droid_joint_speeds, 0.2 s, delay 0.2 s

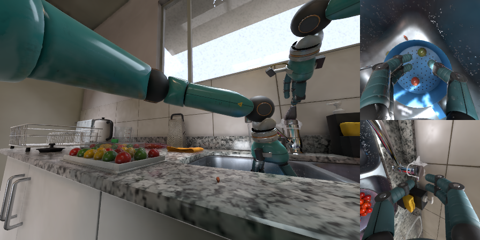R joints 137 59 -81 90 62 -73 68, 717 -111 372, 82 0 -57, 57 -1 82, 21, tips 0 -20 145, 12 19 147, -12 19 147. L joints 127 39 -95 82 -91 62 -58, 619 -21 86, 30 -13 -95, -64 -76 -10, 31, tips 0 25 146, 12 -24 147, -12 -23 147. Torso joints 350. Base. Head 29 -9. Camera 165 41 227, 86 48 15, 49 -87 0

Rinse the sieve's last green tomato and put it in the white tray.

[0.01, 0.00, 0.00, 0.01, 0.00, -0.01, 0.01, 0.83, 0.000, 0.000, 0.000, 0.000, 0.000, 0.000, 0.000, 0.000, 0.000, -0.15, -0.19, -0.03, -0.27, -0.07, -0.11, -0.07, 0.75, 0.000, 0.000, 0.000, 0.000, 0.000, 0.000, 0.000, 0.000, 0.000, 0.000, 0.000, 0.000, 0.00, 0.00, 0.00]
